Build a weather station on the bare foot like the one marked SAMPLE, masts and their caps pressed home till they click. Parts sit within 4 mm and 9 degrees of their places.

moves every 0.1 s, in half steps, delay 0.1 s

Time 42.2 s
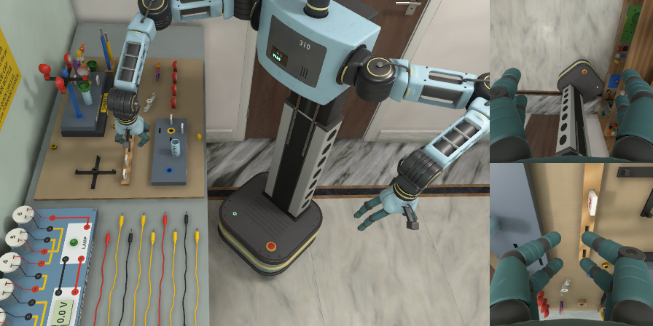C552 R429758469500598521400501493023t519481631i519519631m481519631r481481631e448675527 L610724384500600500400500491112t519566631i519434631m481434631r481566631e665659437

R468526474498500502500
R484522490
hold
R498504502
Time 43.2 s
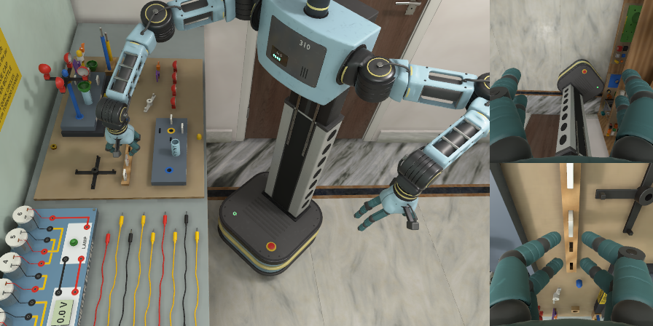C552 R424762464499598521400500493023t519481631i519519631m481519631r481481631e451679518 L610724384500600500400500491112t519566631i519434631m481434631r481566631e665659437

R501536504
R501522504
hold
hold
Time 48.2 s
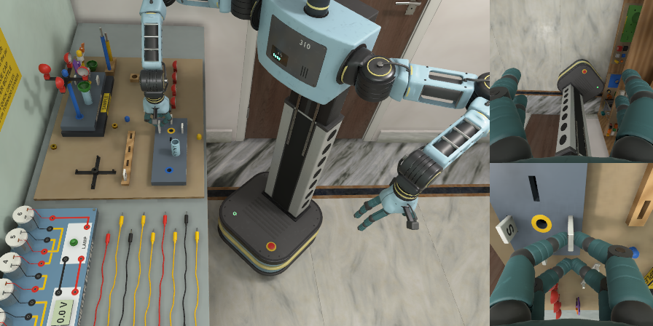C552 R447764500498598520400500492000t519491630i519508631m481505630r481495630e449673555 L610724384500600500400500491112t519566631i519434631m481434631r481566631e665659436

R502518502
R502522502
R500518502
R500510502
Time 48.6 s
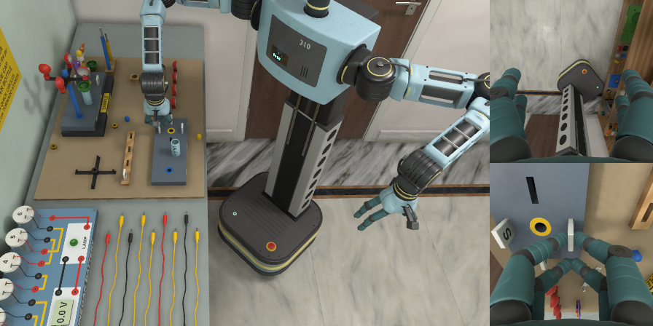C552 R447766500498598520400500492000t519491630i519508631m481505630r481495630e449674555 L610724384500600500400500491112t519566631i519434631m481434631r481566631e665659436

hold
hold
Rt500510495i500483491m500486492r500514492
Rt500503499i500494498m500495498r500505498
Rt500499500i500501500m500501500r500499500
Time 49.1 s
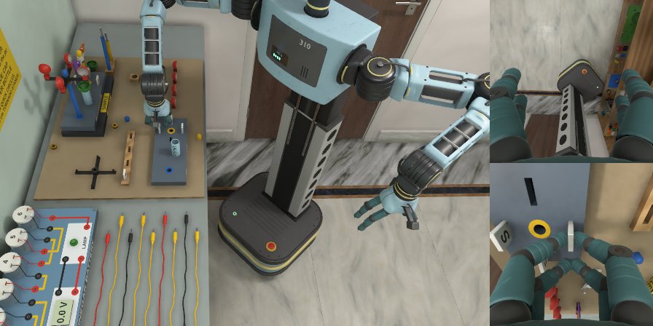C552 R447767500498598520400500492002t519490631i519508631m481506630r481494630e449674554 L610724384500600500400500491112t519566631i519434631m481434631r481566631e665659436

Rt500497500i500503500m500503500r500497500
Rt500495500i500505500m500505500r500495500
Rt500490500i500511500m500510500r500490500
Rt500493501i500509500m500510501r500490501
Ri500506500
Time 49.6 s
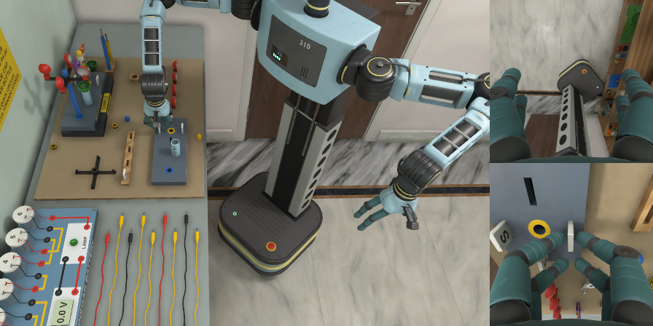C552 R447767500498598520400500492017t519483631i519516631m481513630r481487630e449674554 L610724384500600500400500491112t519566631i519434631m481434631r481566631e665659436

Ri500502500
Rm500502500r500498500
hold
hold
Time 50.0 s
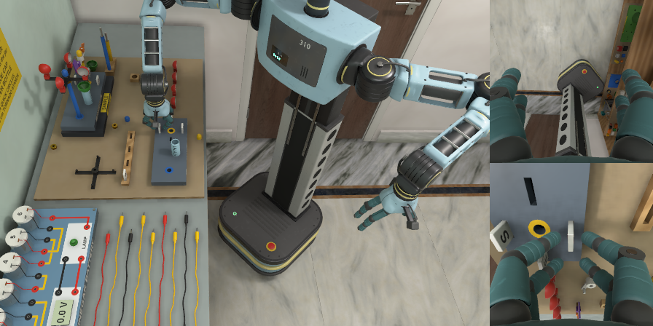C552 R447767500498598520400500492022t519481631i519519631m481518631r481482631e449674554 L610724384500600500400500491112t519566631i519434631m481434631r481566631e665659436

R500496502
R500484502
R500468500
R496454488
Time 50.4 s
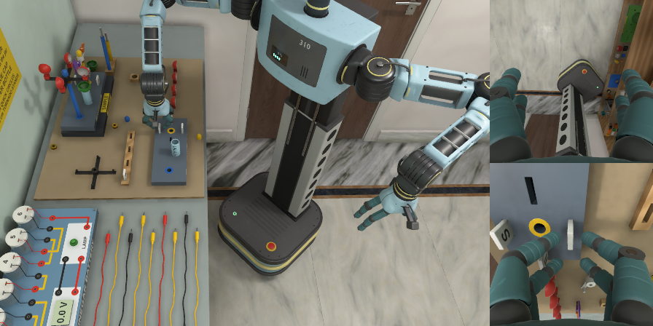C552 R447766500498598520400500492022t519481631i519519631m481519631r481481631e449674554 L610724384500600500400500491112t519566631i519434631m481434631r481566631e665659436

R490448473
R476456443
R462470412
R453484389
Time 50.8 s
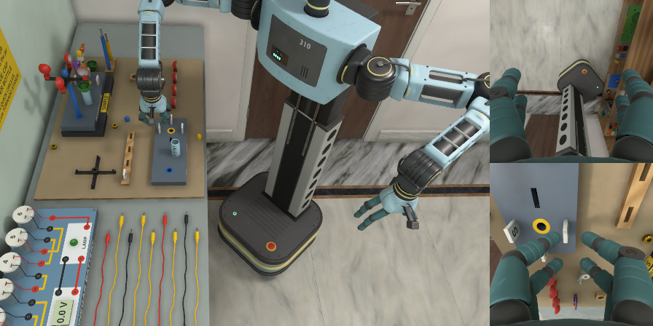C552 R444758494498598520400500492022t519481631i519519631m481519631r481481631e448672553 L610723384500600500400500491112t519566631i519434631m481434631r481566631e665659436

R449492380
R449496376e505510376
R449498378498502502500e517514371 Le500498502
R452500383e526516369
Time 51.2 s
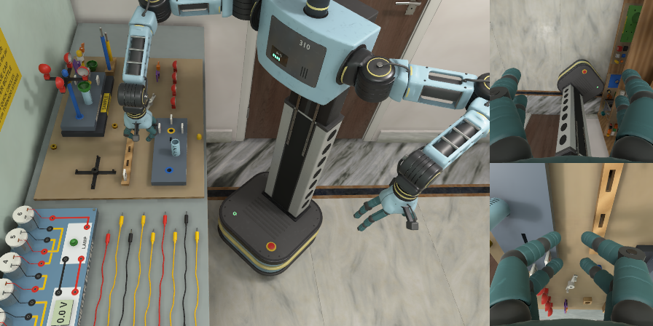C552 R435757474499598521400501492022t519481631i519519631m481519631r481481631e447673534 L609724384500600500400500491112t519566631i519434631m481434631r481566631e665659436

R455500391e535526376
R461508404e545530385
R465514420
R474520443498500502500
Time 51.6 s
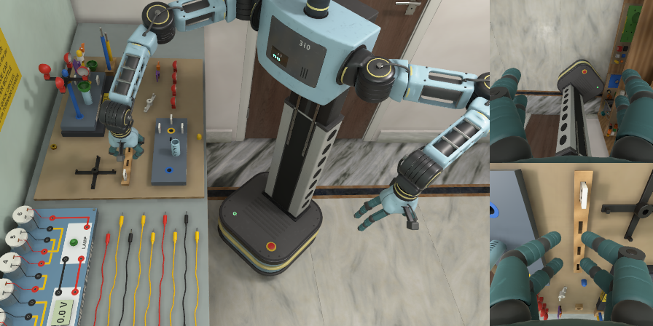C552 R428758456499598521400501493022t519481631i519519631m481519631r481481631e453677514 L610724384500600500400500491112t519566631i519434631m481434631r481566631e665659437

R485526466
R494520485
hold
hold
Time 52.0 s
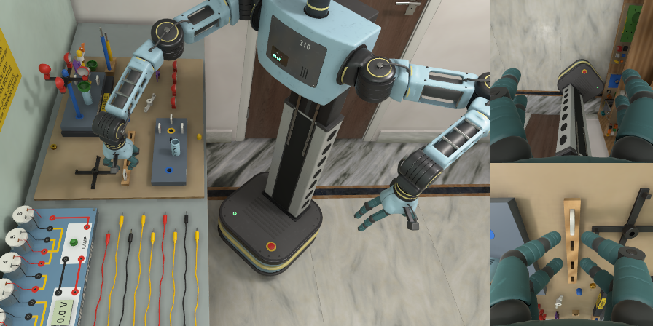C552 R425761449499598521400500494022t519481631i519519631m481519631r481481631e460682502 L610724384500600500400500491112t519566631i519434631m481434631r481566631e665659437

R498500502
hold
hold
hold
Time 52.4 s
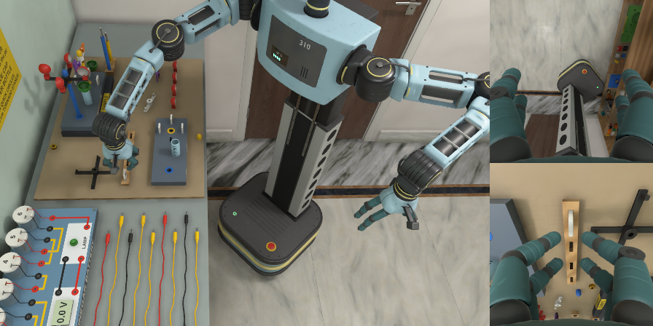C552 R425761449498598521400500494022t519481631i519519631m481519631r481481631e460682501 L610724384500600500400500491112t519566631i519434631m481434631r481566631e665659437

R501518506
R499534508
R501542506
R501536506
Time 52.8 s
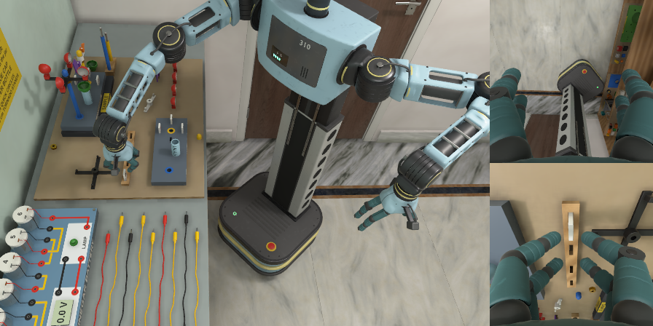C552 R425765449499598521400500493022t519481631i519519631m481519631r481481631e461684501 L610724384500600500400500491112t519566631i519434631m481434631r481566631e665659437

R501524504
R501512504500500500500
hold
hold
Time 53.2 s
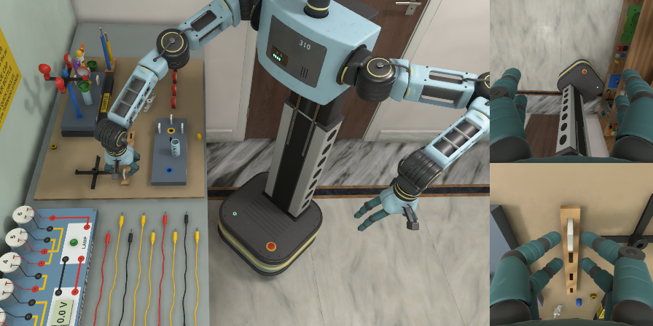C552 R425769449499598521400500494022t519481631i519519631m481519631r481481631e464687499 L610724384500600500400500491112t519566631i519434631m481434631r481566631e665659437

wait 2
Rt500506500i500495500m500495500r500505500
R501498504
Rt500506499i500495500r500505500
Rt500506499i500495500m500495500r500505500
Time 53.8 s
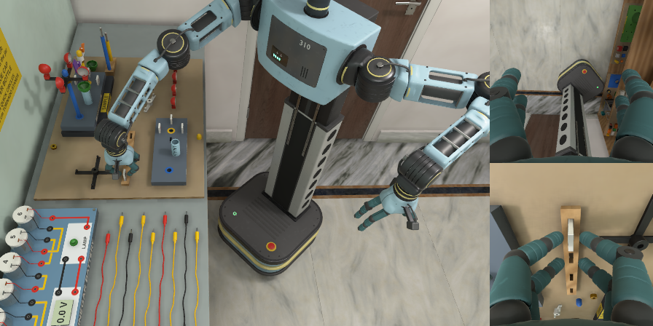C552 R425769449499598521400500493015t519485632i519516631m481516631r481484631e464687498 L610724384500600500400500491112t519566631i519434631m481434631r481566631e665659437

Rt500506500i500495500m500495500r500505500
Ri500495500m500495500r500505500
Rt500505500i500495500m500495500r500505500
Rt500500499i500500499m500495500r500505500
